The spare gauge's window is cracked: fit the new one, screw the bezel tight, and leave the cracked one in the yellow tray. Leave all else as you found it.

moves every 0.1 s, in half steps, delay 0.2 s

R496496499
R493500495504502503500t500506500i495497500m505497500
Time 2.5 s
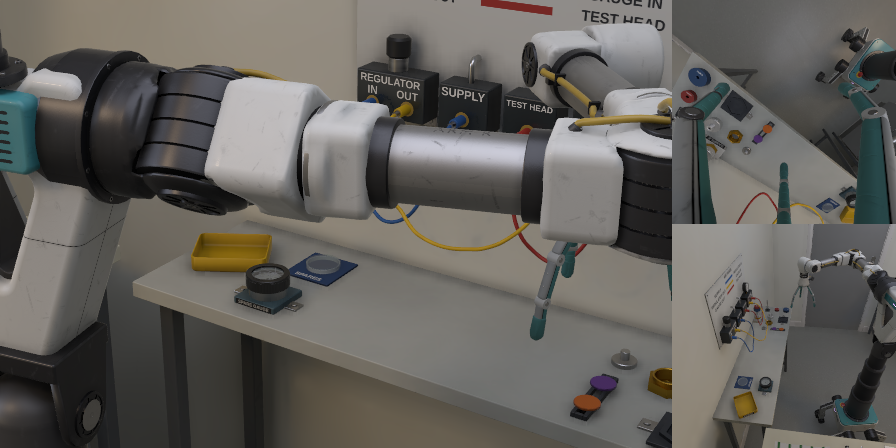C524 R575654538500600500407500537175t500404700i583548700m417548700e562580447

R488504488511504508500t500512500i490494500m510494500
R478512477519508516500t500512500i490494500m510494500
R467520471528512522500t500511500i491495500m509495500
R459528470533514529500t500511500i490495500m510495500
R453532470535514531500t500511500i491495500m509495500
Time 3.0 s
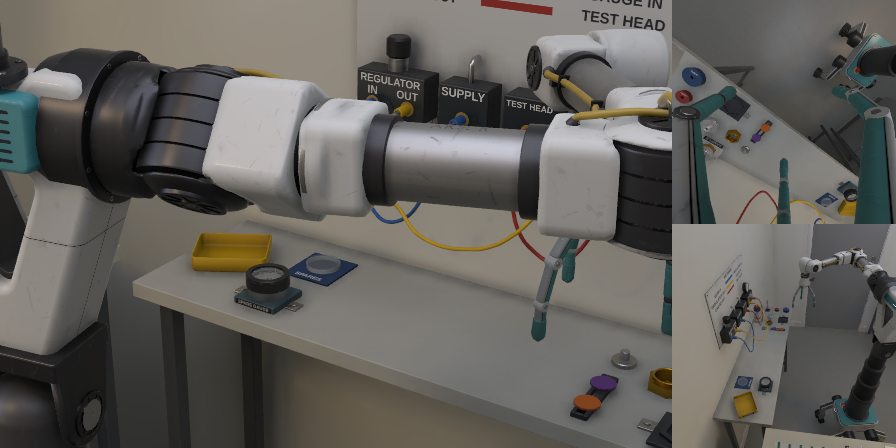C524 R573655537496600505408495539156t500416700i573542700m427542700e560577443

R451538478536516534500t500511500i491495500m509495500
R449542488534516533500t500511500i491494500m509494500
R447550500532518535500t500511500i491494500m509494500
R445556512530518536500t500511500i490494500m510494500
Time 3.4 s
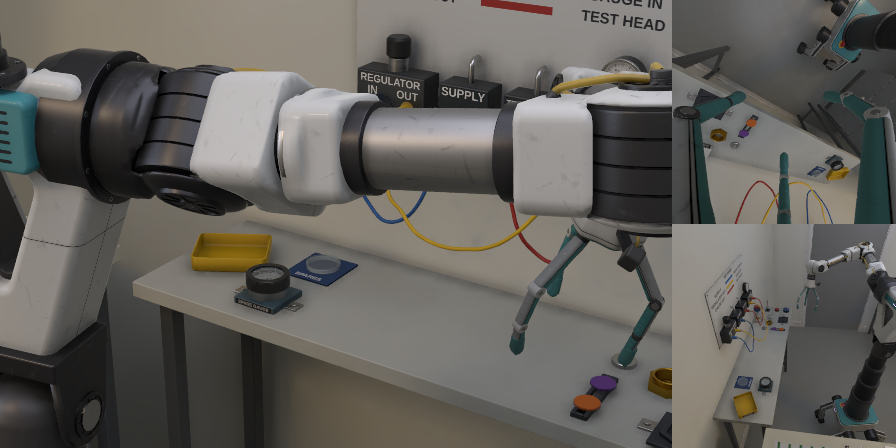C524 R565660534481595524414471542128t500430700i561536700m438536700e553567431

R441568529525518539500t500511500i490495500m510495500
R436576549519516540500t500511500i490495500m510495500
R430582568510514541500t500505500
R427582582503510539500t500519497i476486496m524486496
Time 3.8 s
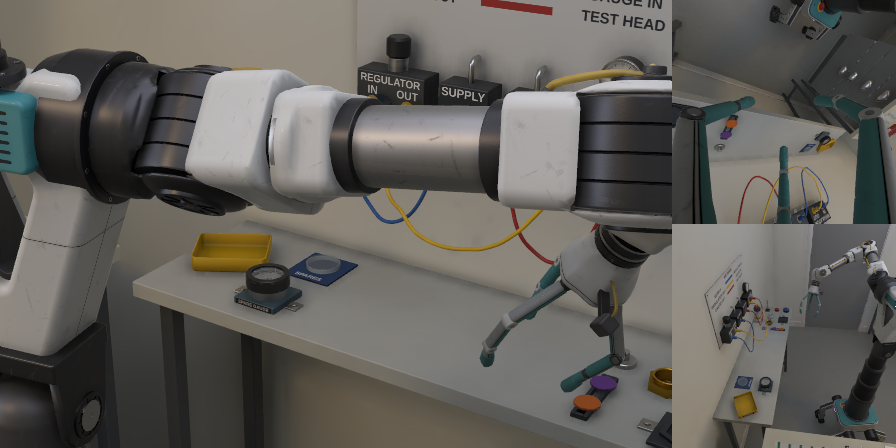C524 R556669536465583543427447544099t500446700i549528700m451528700e552567428

R425576591497508536500t500501500i498498500m502498500
R424570597494506533500
R423562601490504531500
R424556606486504530500t500498500i503502500m497502500
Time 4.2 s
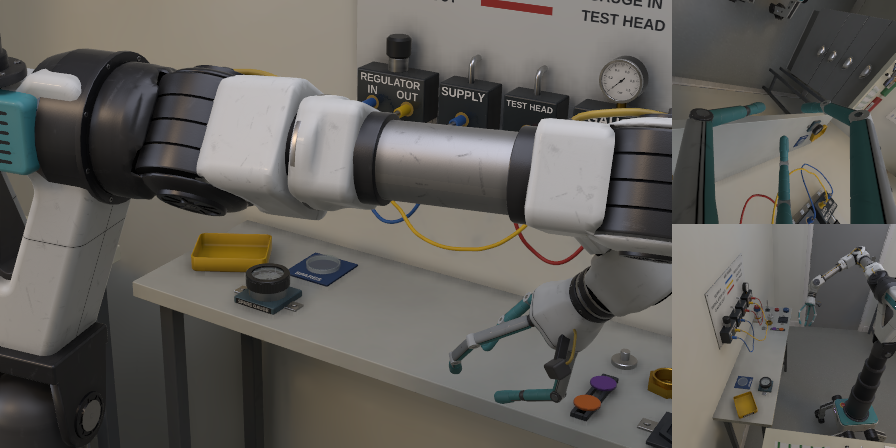C524 R543682549450571549445430545061t500461698i531518698m469518698e559579439

R424548609482504527500
R423544611479506522500e512576616
R425536614476506518500e505566619
R425528616471506513500e500556628
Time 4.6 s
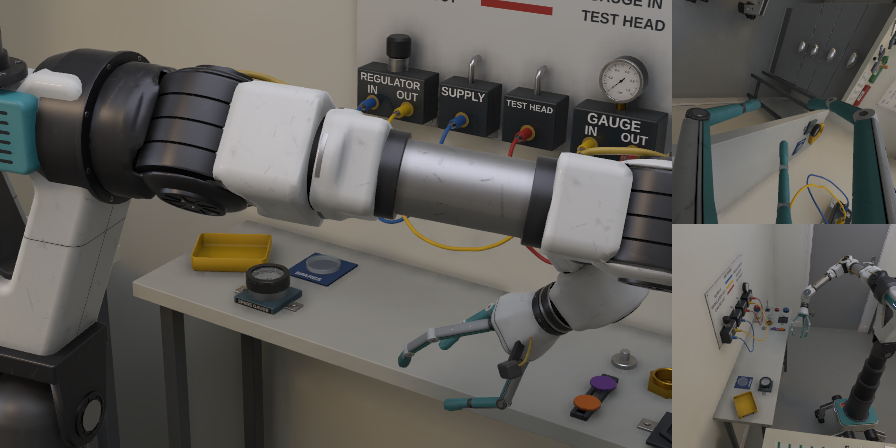C524 R530692566439565545459425552082t500452700i541523700m459523700e564593458

R424516618467506504500
R425506614460506494500
R428494600458506484500
R435484583460504474500
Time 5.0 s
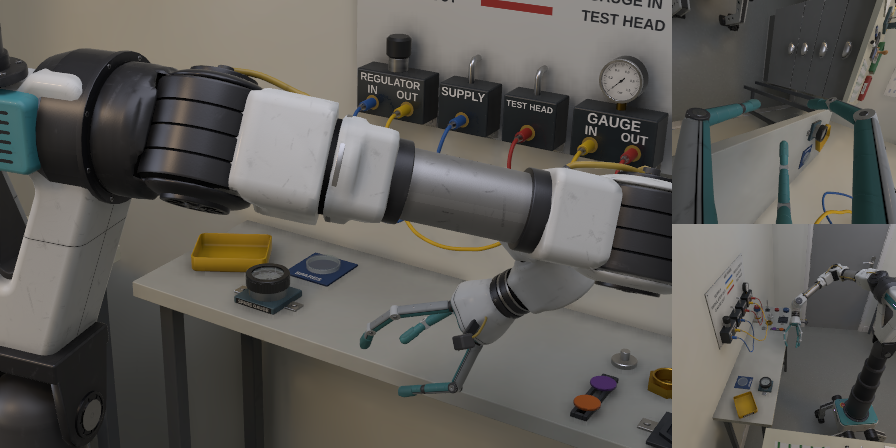C524 R518698585434565537468431565082t500452700i541524700m459524700e565604479

R441478564464504466500
R446474549466504463500e480464604
R450472535469504459500e477460595
R456470528474504456500
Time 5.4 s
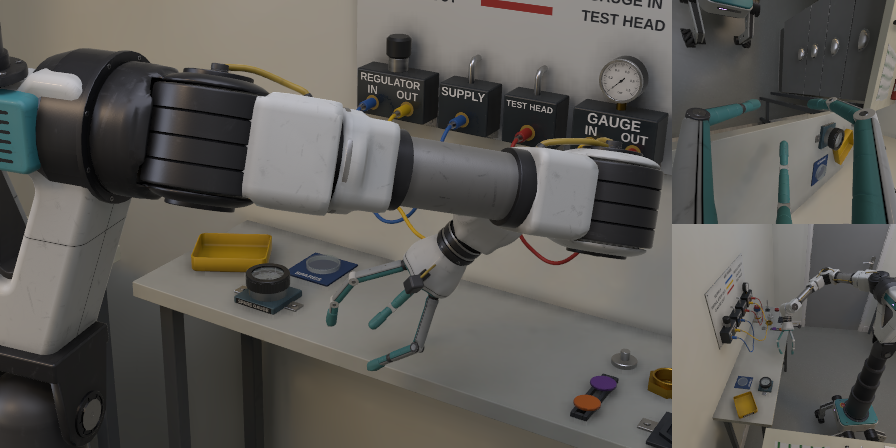C524 R507698600443579521462452579082t500452700i541524700m459524700e562604500

R457470522479504453500
R460468519483506452500
R460468515487506453500
R461470511489506451500
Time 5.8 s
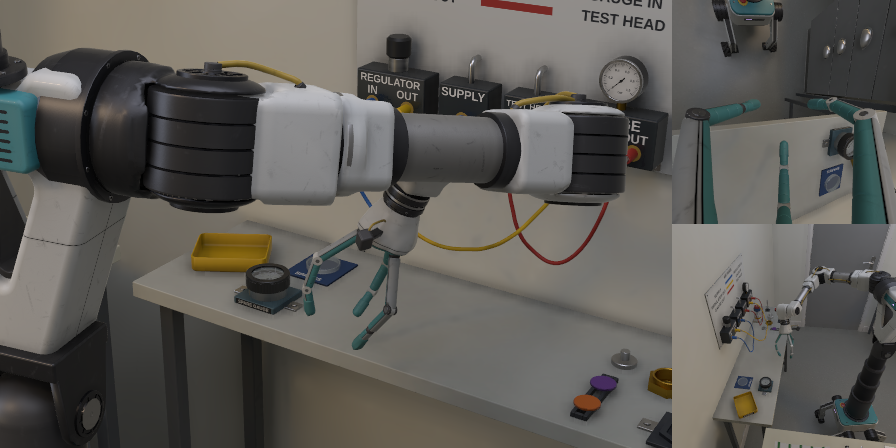C524 R501694604464593508455475586082t500452700i541524700m459524700e558598517

R466476506492504458500
R475480503494504466500
R484488499496502479500
R492492498
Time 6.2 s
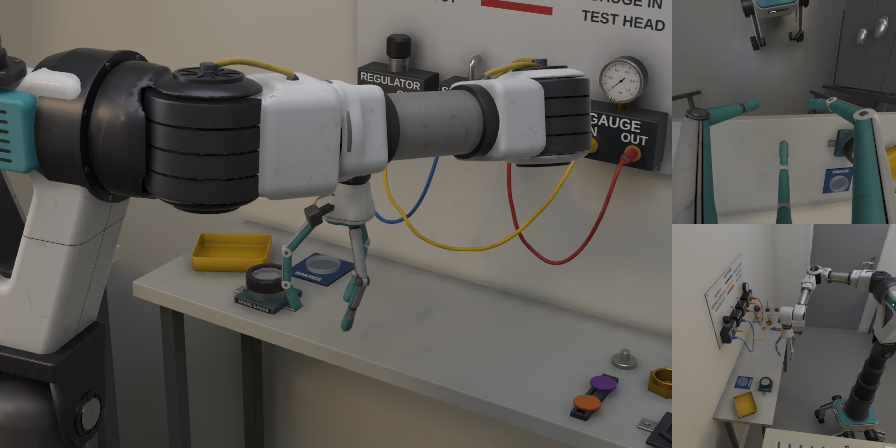C524 R497690606491600502454494589082t500452700i541524700m459524700e551593531

hold
hold
hold
hold
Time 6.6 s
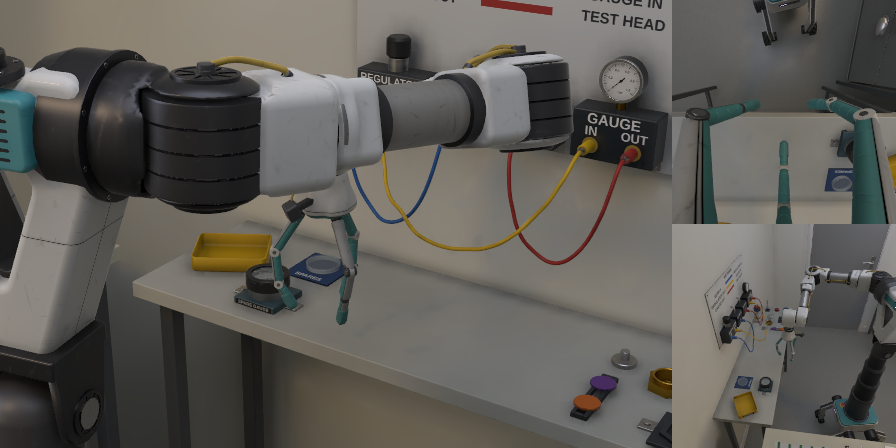C524 R496689606500600500455500589082t500452700i541524700m459524700e548591535

hold
hold
R494498497
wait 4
B505501505
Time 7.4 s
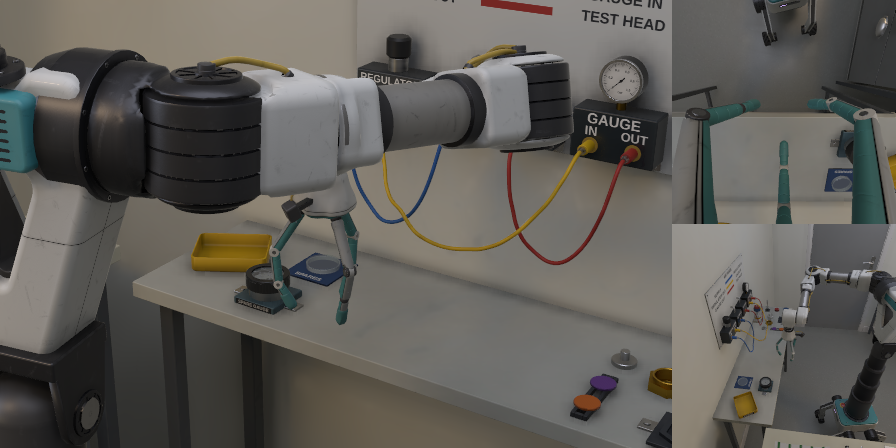C524 R496689606500600500454500589082t500452700i541524700m459524700e548591535

B516504516
B532507531
B546511544
B554513552
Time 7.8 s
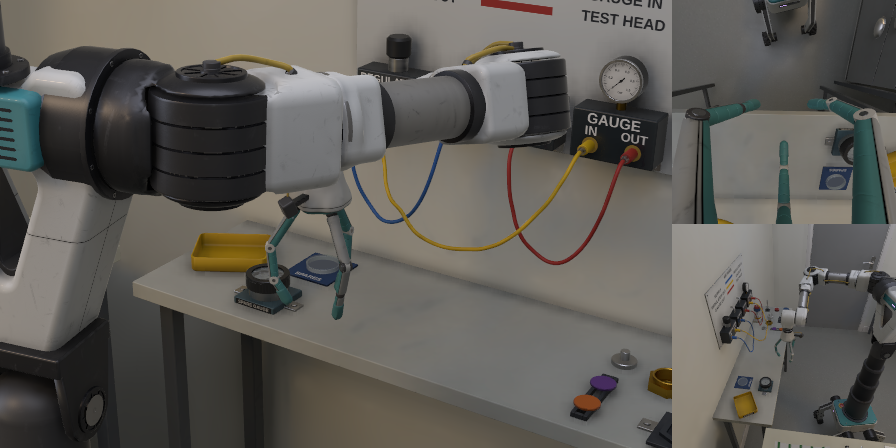C524 R493688611500600501452500588082t500452700i541524700m459524700e548591540

B556514554
B552513551
B543511543
B529507529
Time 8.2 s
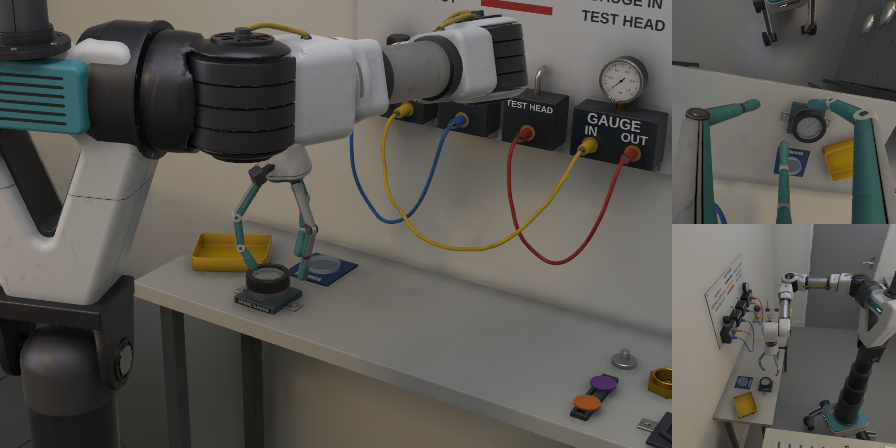C524 R477689644500600500439500580082t500452700i541524700m459524700e541591578

B513502513
hold
hold
hold
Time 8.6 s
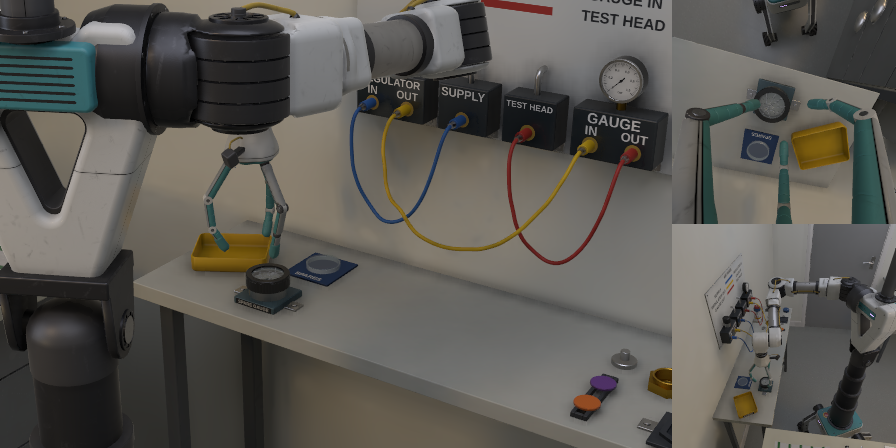C524 R467689659501600499434501575082t500452700i541524700m459524700e535591602

hold
hold
hold
hold
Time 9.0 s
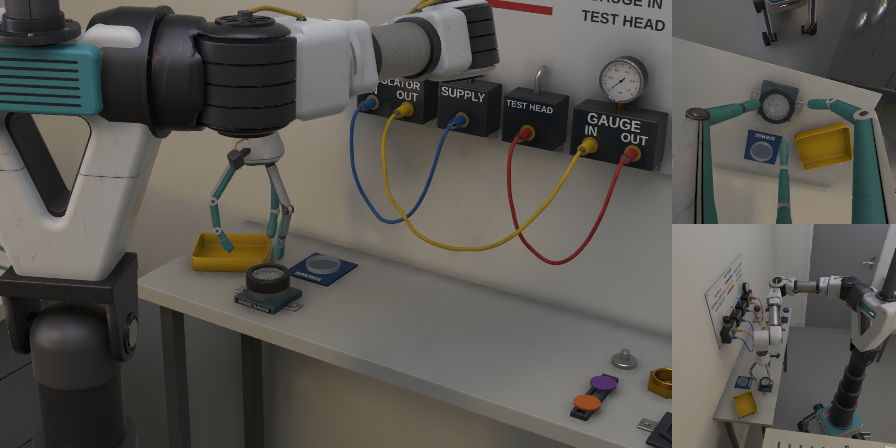C524 R468689657500600500434500575082t500452700i541524700m459524700e536591601

hold
hold
hold
R510506492500514500500
R519514487500526500500
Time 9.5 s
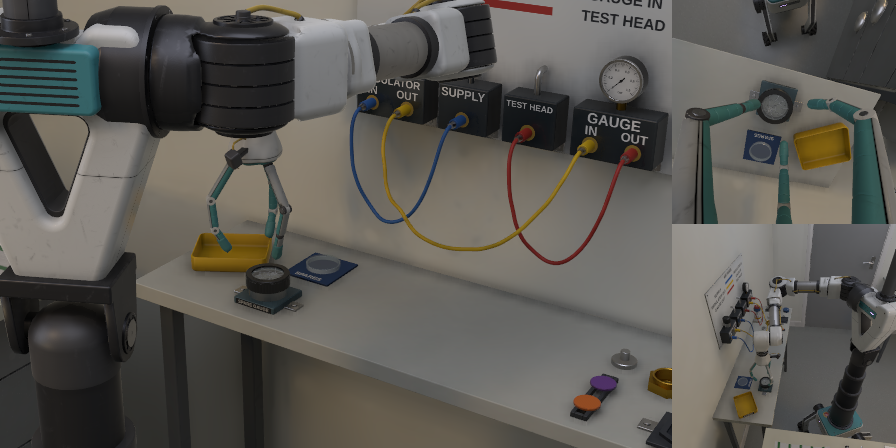C524 R468689657500600500434500575082t500452700i541524700m459524700e536591601

R523526484500538500500
R517534487500540500500
R508542491500540500500
R501546496500536500500
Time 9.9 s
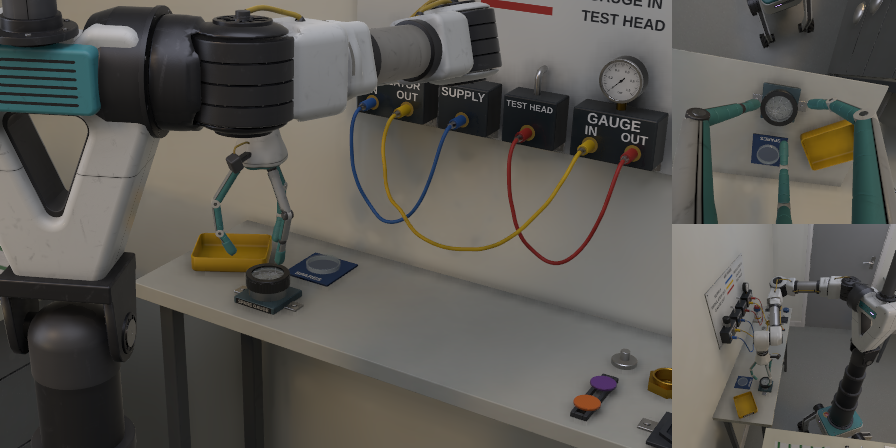C524 R470691656500600500443500582082t500452700i541524700m459524700e538593599

R498548498500526500500
R498544498
R498530498
hold
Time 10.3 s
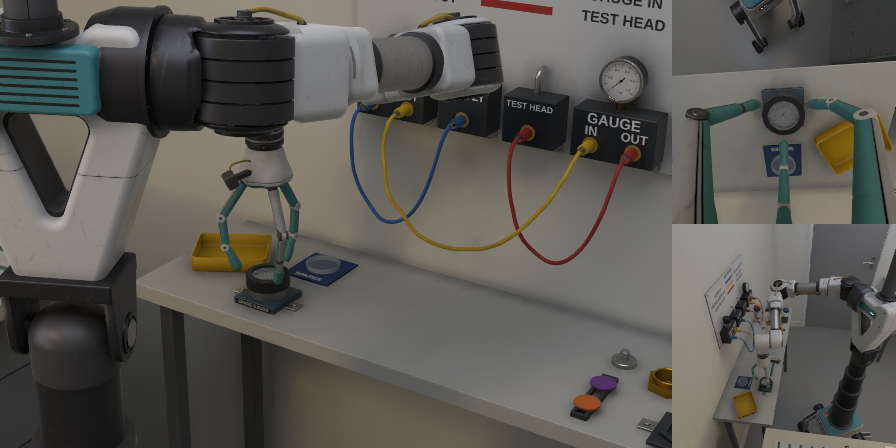C524 R472699655500600499462500592082t500452700i541524700m459524700e538598599

hold
hold
hold
Rt500506500i495497500m505497500
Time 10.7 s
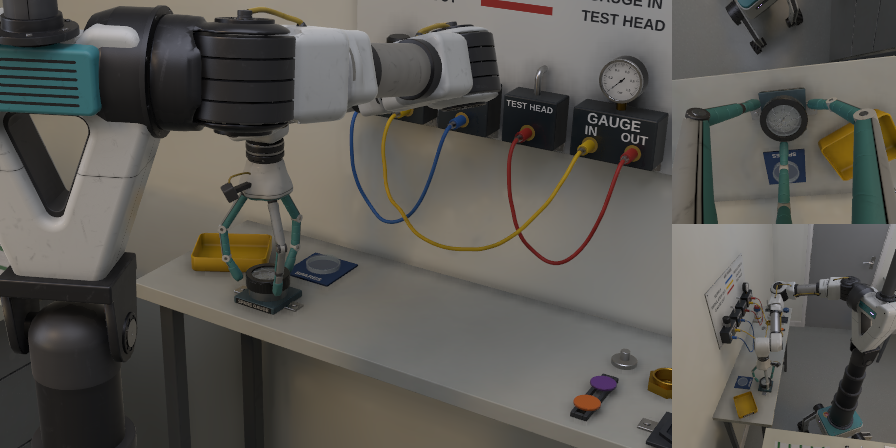C524 R472703655500600500464500593082t500452700i541524700m459524700e537600599

Rt500511500i490494500m510494500
Rt500505499i493496499m507496499
Rt500518497i477487495m523487495
Rt500533491i460477486m540477486
Rt500542486i449471478m551471478
R498496500502494500500t500541487i449471478
R496496501502486500500t500539488e500492502
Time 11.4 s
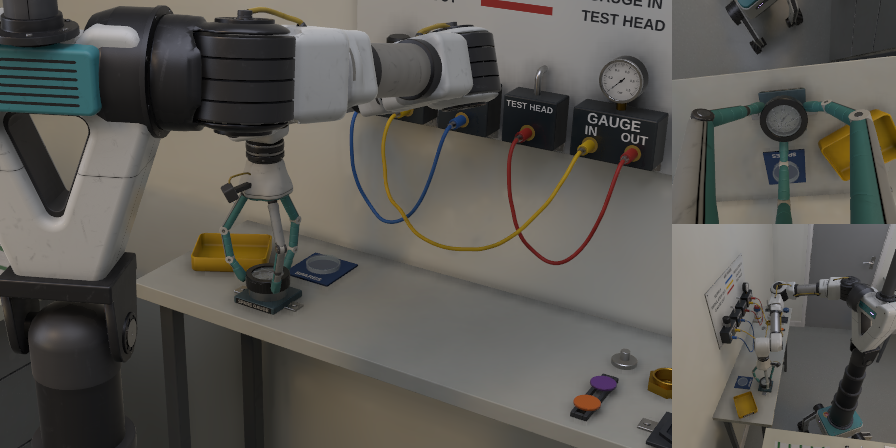C524 R472703655500600500464500593064t500462699i534519699m467519699e537600598

R496496501500470500500
R496496501500452498500
R498496502500426498500
R498496502500402500500
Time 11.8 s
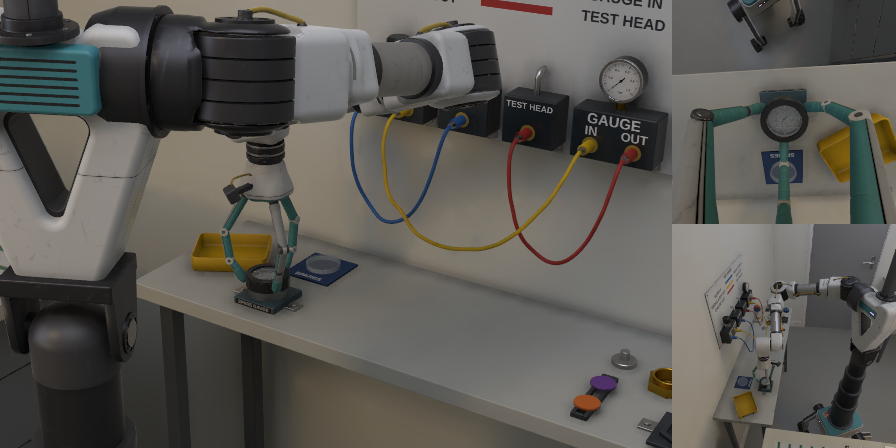C524 R472703655500600500458500591063t500463698i533519699m467519699e537599599

R498496502500382500500e497480507
R496496501500372500500
R496496499500368498500
R496496499500368500500
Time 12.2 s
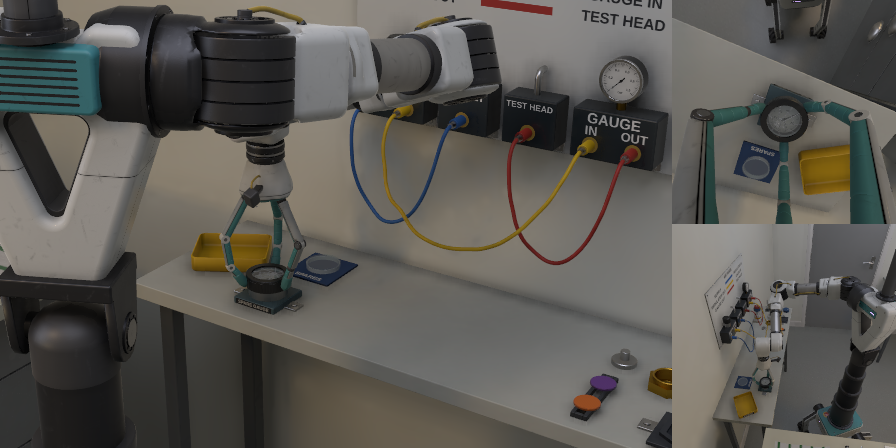C524 R472703655500600500420500560063t500463698i534519699m467519699e537597599

R496496499500366500500e497482506
R496496499500366500500
R496496499500366498500
R496496499500368498500e495480507
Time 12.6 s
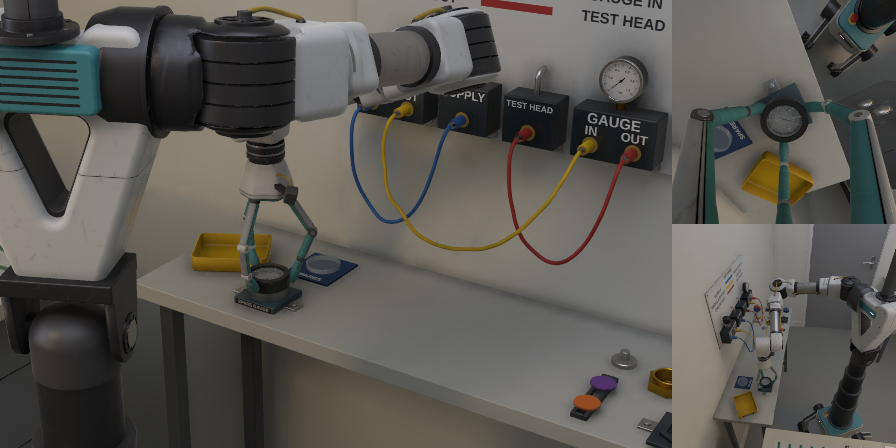C524 R472703655500600500401500489063t500463698i533519699m467519699e536595600

R496496499500370500500
R496496499500368500500
R496496497500368500500e497482504
R496496497502368500500
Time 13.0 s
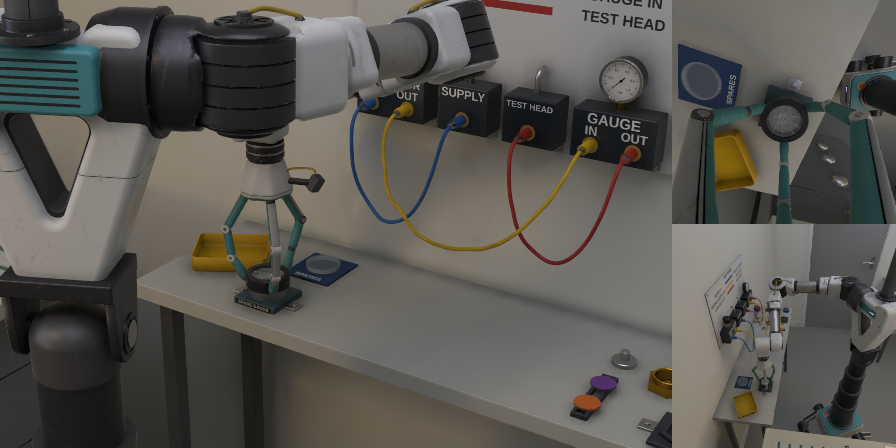C524 R472703655500600500436500423063t500463698i533520699m467519699e535591602

R496496497500368500500
R496496497500370500500
R498496498500370500500e495484505
R498496498502370500500
